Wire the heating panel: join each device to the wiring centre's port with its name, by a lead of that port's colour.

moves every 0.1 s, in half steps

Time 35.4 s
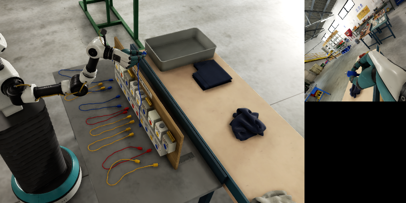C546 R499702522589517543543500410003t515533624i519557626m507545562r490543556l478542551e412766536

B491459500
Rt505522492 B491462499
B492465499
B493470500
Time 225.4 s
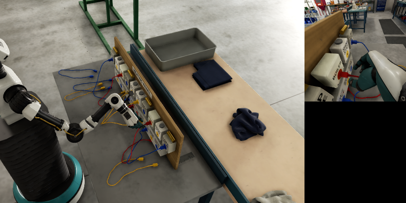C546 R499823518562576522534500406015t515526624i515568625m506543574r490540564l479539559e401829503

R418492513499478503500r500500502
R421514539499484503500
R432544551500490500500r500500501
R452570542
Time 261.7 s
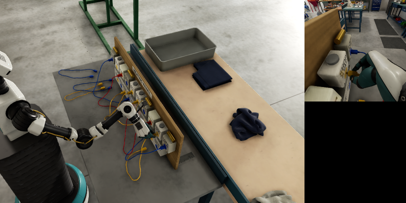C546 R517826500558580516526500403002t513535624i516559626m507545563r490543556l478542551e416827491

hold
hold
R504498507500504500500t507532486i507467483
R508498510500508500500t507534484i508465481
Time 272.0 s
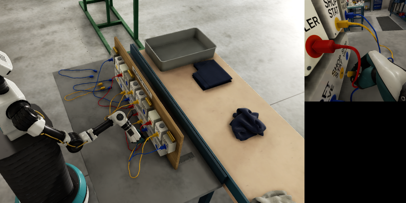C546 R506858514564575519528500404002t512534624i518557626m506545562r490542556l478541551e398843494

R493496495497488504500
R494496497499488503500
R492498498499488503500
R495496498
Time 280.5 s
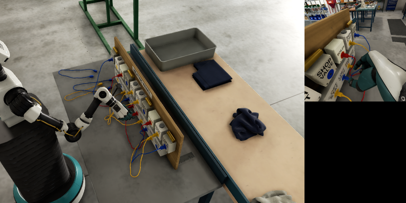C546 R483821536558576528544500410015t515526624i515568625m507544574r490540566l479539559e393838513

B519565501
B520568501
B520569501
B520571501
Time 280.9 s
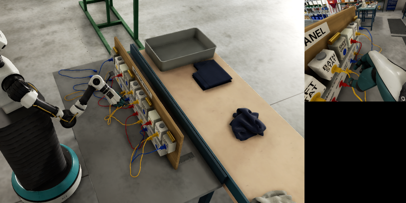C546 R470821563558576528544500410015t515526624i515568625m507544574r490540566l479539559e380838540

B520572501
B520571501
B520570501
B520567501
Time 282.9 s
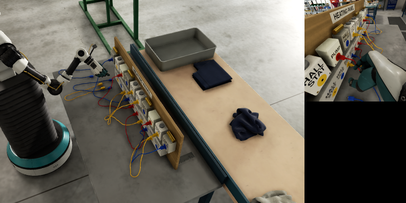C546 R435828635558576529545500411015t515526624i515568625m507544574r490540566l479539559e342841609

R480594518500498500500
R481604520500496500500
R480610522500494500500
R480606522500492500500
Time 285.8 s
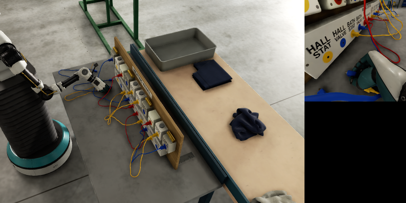C546 R433872644553576537558500418006t515531624i516560626m507544574r490540566l479539559e325851607

Rt500501500i500499500
Rt501505499i501494498m500500499r500500499
Rt501511497i501489496m500500497r500500497l500500497
Rt502516495i503485494
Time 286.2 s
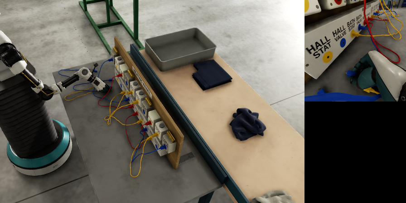C546 R433872644553576537558500418004t515532624i516558625m507544573r490540564l479539558e325851606

Rm500500497r500500497l501500497
Rt500509497i501491497m500500497r500500497l501501498
Rm500500497l501501498
Rm500500497r500500497l500500498
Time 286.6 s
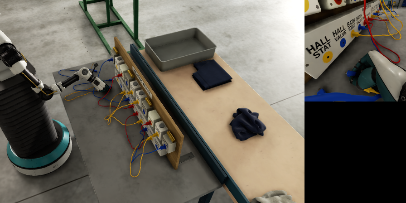C546 R433872644553576537558500418004t515532624i516558625m507544569r490540561l479540555e325851606

Rt501509498m500500497l500500498
Rm500500497r500501497l500500498
R495488498
R491474496m500500497r500501498l500501498
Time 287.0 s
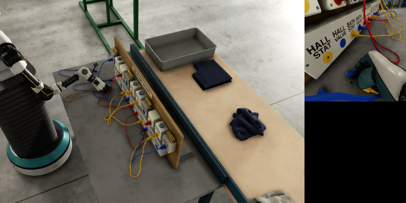C546 R433871644553576537558500418004t515532624i516558625m507544566r490541558l479540553e325851606

R496458484498506501500
R504450466498514501500m500501497r500501498
R519446448500522500500
R531450437500528500500
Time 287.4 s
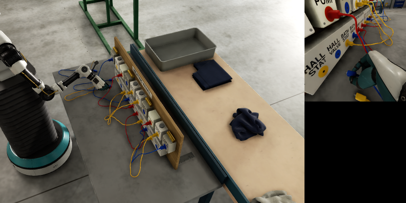C546 R435862636556577532549500413004t515532624i516558625m507545563r490542556l478541551e329850604

R543458446500528500500
R551474472500522500500
R546488497500512500500
R535496510
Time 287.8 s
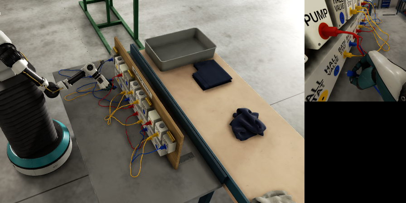C546 R445858631559577524537500407004t515532624i516558625m507545562r490542556l478541551e338845606

R519498510
R507496505
hold
hold
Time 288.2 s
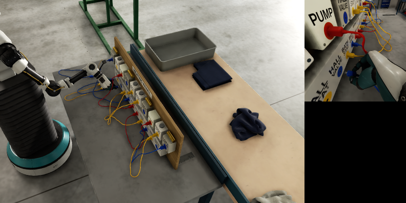C546 R447858632559577524537500407004t515532624i516558625m507545562r490542556l478541551e340843609

hold
hold
R505496504498502501500
R511496508
R512494509
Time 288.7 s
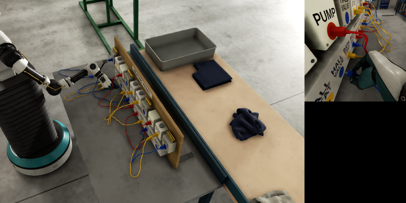C546 R449858633559577523537500407004t515532624i516558625m507545562r490542556l478541551e341842610

R511496508500502500500
R507496505
R506496506500504500500
R506496506500508500500
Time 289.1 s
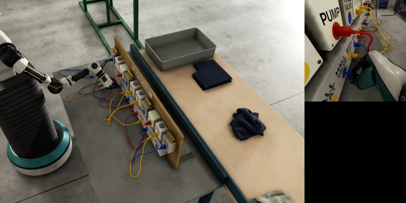C546 R451858634560577522535500406004t515532624i516558625m507545562r490542556l478541551e342841613

R507496508500512500500
Rt502511497i502489497r499501500l500501500
Rt502513496i502487495
Rt503515495i503485494
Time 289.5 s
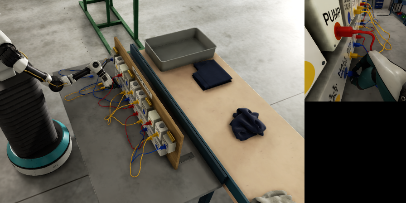C546 R452858634560578519530499405004t514532624i516558625m507545562r490543556l478542551e344839616

Rt503518494i503482493
Rt503520493i503481492
Rt504522492i504479491
R500496504500504500500t505531487i506470485
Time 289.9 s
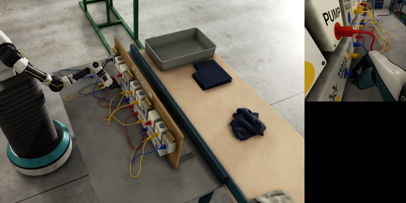C546 R452858634560578519530499405003t513533624i516557625m507545562r490543556l478542551e344839616

R505496509500508500500t506533485i507468483
R509498513502512499500i507467482
R513498516502512499500t507533485
R516498516502508499500
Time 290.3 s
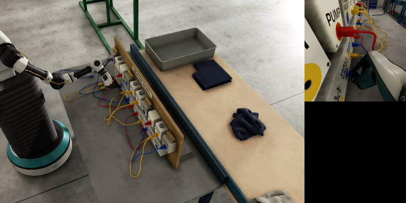C546 R453858635562578514522500402002t511535623i516558625m507545562r490543556l478542551e345837621

R518500515500504500500
R516500516
R512502514500500500500
hold
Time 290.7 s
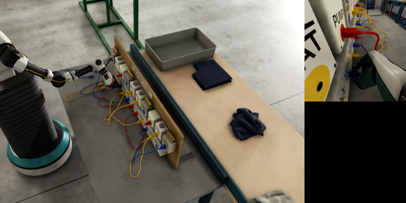C546 R454858636562578512520499402000t508537623i516559626m507545562r490543556l478542551e347834623

hold
hold
R504502507t505516495i503481493
R501498502t500499500i500499500
R500498500502496499500t500498500i500502500
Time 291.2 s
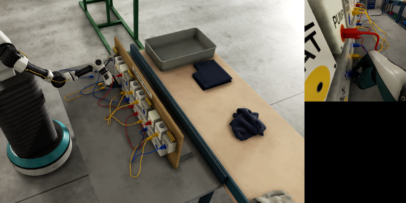C546 R454857636562577513521500402003t507535623i515560626m507545562r490543556l478542551e347835623

R499500498500496500500t501496500i500504500
R496498497500492500500t503491500i500508499m500500502r500499502l500499501
R494496494500490500500t505491501i499508499m500497504r500499504l501498505
R488492491500488500500t505494501i499504499m500499505l500499503
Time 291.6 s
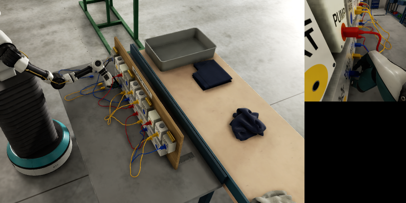C546 R454858635561578516526500403014t511527623i515569625m507543565r490542559l478540554e346836620

R483490489500488500500t504498501m499500506r500499506l501498504
R472486486502488499500i500499500m499500506l501498503
R461484483501488497500m500500505r500499505l501499503
R445480478499488498500m500499503r500500502
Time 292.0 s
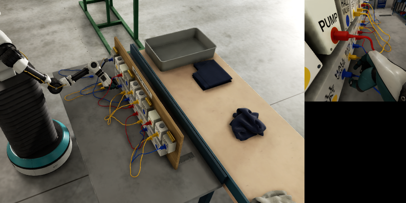C546 R449856632560577522534500406015t514526624i515569625m506543572r490540565l479539558e342841613

R431480483499486498500t501500500m500500502r500500502l500500502
R429490516m500500502
R435508556
R451526589500504500500m500501501
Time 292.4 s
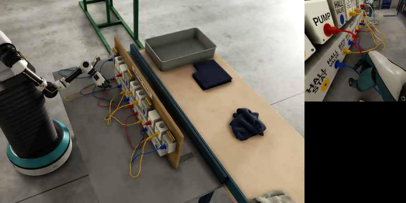C546 R435856637559577525539499408015t515526624i515568625m506543574r490540566l478539559e333847609

R467536598500508500500
R476538602500510500500
R481532597500512500500
R484520587502512499500
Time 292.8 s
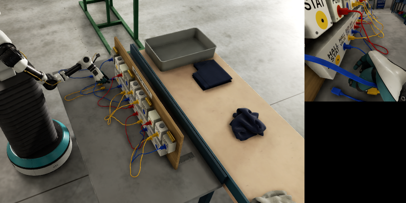C546 R431863657561577520532499405015t515526624i515568625m506544574r490540566l478539559e328846628

R488510573502512499500
R490504556500508500500
R492500539500506500500
R494500519
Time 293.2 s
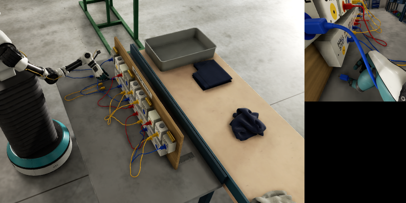C546 R430865667562577517526500403015t515526624i515568625m506544574r490540566l478539559e328842639

hold
hold
Rt500500501
hold
R504500503
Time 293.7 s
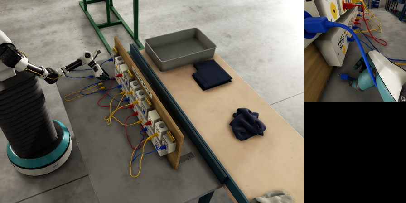C546 R430865667562577517526500403016t515525625i515568625m506544574r490540566l478539559e328841640

R513508507500498500500
R525516512500496500500
R530526513500494500500
R527526512
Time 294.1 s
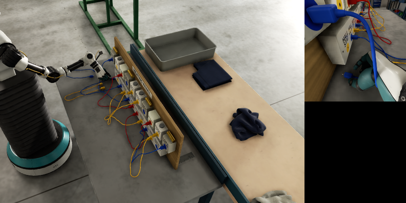C546 R434869669561577518528500404015t515526625i515568625m506544574r490540566l478539559e331839641

R516518507
R504508503t501501499
hold
hold
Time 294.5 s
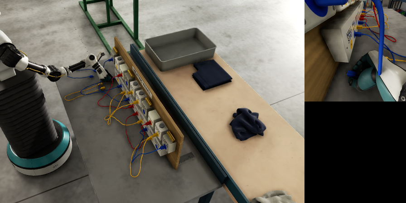C546 R437872670561577519529500404014t515527624i515568625m506544574r490540566l478539559e333837641

hold
Rt499504500i500496500
Rt499503500
R498496501t499503500i500496500
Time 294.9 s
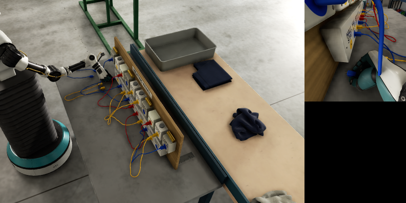C546 R437872670561577519529500404010t515529624i515565625m506544574r490540566l478539559e333837641

Rt500503500i500496500
Ri500496500
Rt500503500i500496500
Rt500503500i500496500
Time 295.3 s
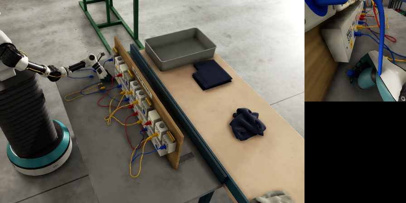C546 R437872670561577519529500404005t515532624i515561625m506544574r490540566l478539559e333837641

Rt500503500i501495500
Rt501503499i501495499
Rt501513496i502486495m500500498r500500497l501501498
Rt502522492i504479491m500500497
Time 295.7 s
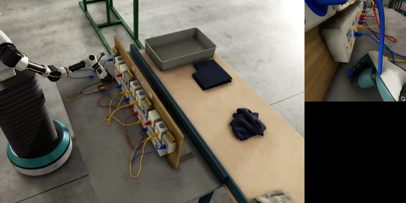C546 R437872670561577519529500404003t515533624i516558625m506544573r490541565l479539558e333837641

Rt502524491i504478490m500500497r500500497l501501497
Rm500500497r500500497
Rt503522492m500500497l500500498
Rm500500497r500500497l500500498
Rm500500497l500500498
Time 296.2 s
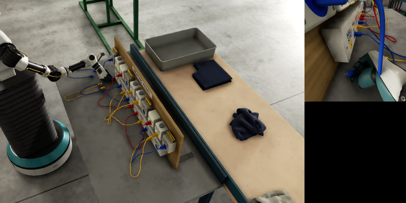C546 R437872670561577519529500404002t513534624i519558625m506544568r490540561l479540555e333837641

Rm500500497r500501497l500501498
R495496498
R482490492m500500497r500501497l500501498
R466482484
R450470471
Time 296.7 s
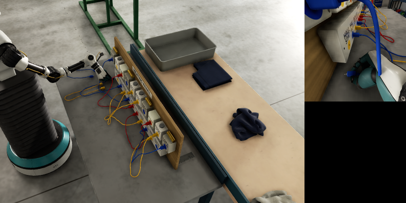C546 R434871669561577519529500404002t513534624i519558625m506544564r490542557l478541552e331840640

R444462456m500501498r500501499l500501499
R465458432
R495454416
R517440415499500498500
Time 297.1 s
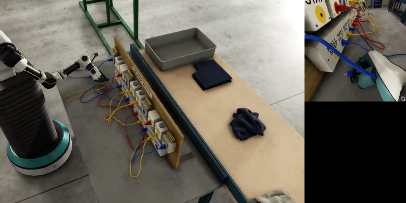C546 R427863656561577519529500404002t512534624i519558625m506545562r490542556l478542551e325847630

R522424424499496498500
R517408436500494500500
R512400448500492500500
R509394458500492500500
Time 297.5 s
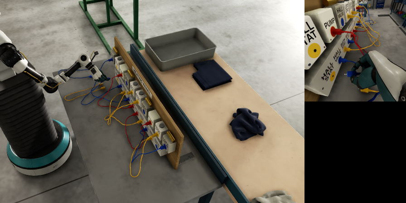C546 R431847643561576522533500406002t512534624i519558625m506545562r490542556l478542551e332846620

R511392462497494499500
R516396459498496501500
R523406451500496500500
R533428432
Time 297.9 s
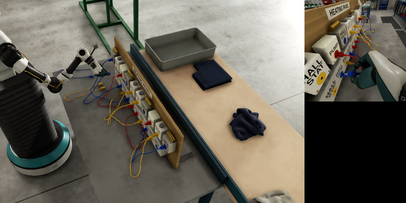C546 R435828635560577524537500407002t512534624i519558625m506545562r490542556l478542551e343840614

R540454414
R543480403
R545492400
R549502402
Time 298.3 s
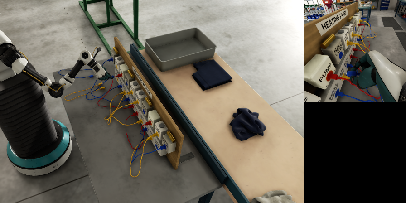C546 R444823617560577524537500407002t512534624i519558625m506545562r490542556l478542551e351833593

R552504412
R556510440
R555512472
R545512498
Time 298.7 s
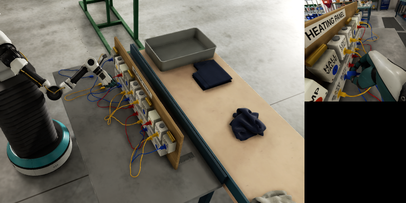C546 R456825604560577524537500407002t512534624i519558625m506545562r490542556l478542551e354826582

R532508512
R515502510
hold
hold
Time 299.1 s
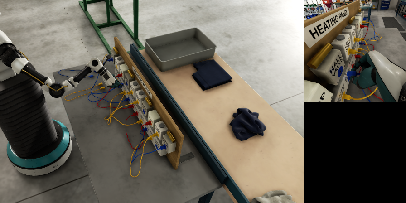C546 R460827605560577524537500407002t512534624i519558625m506545562r490542556l478542551e356826588

hold
hold
R497496504501502497500
R500496504501506493500
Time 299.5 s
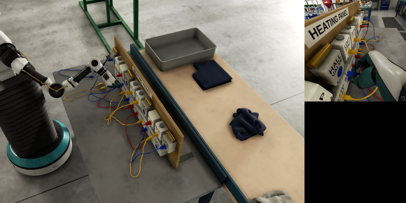C546 R460827605560576524537500407002t512534624i519558625m506545562r490542556l478542551e355826588

R501494506503512489500
R503494505504516486500
R501494506503514489500
R501494506502512492500
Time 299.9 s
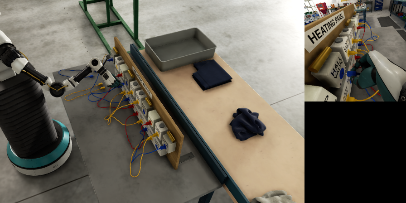C546 R461826606568571520528500404002t512534624i519558625m506545562r490542556l478542551e355828592

R505494504
R507496505
R507496505
R506496506499502498500
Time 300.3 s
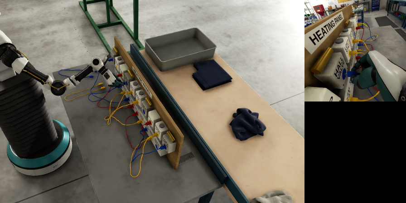C546 R463826607569570518525500403002t512534624i519558625m506545562r490542556l478542551e356828596

R506498506499506498500
R505498509500506500500
R504498507500504500500
hold
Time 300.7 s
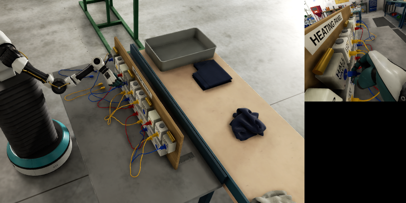C546 R464826607570570515522499402001t511535623i519558625m506545562r490542556l478542551e357827599

hold
R503498505
hold
hold
hold
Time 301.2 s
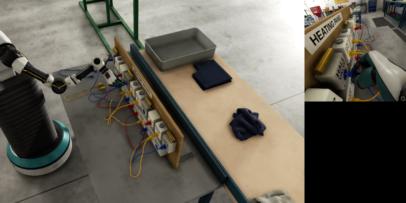C546 R464826607570570515521499402001t510535623i519558625m506545562r490542556l478542551e357827599

R496496500502496499500t508521492r500501499
R488494495502492499500
R490492494500492500500
R495490498
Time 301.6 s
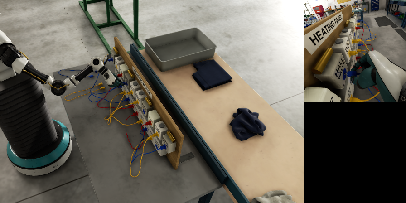C546 R463826607570569518525500403002t512535624i519558625m506545562r490543556l478542551e356828595

R500492504500500500500
R501494506500502500500
R504498507500504500500
R507500508500506500500
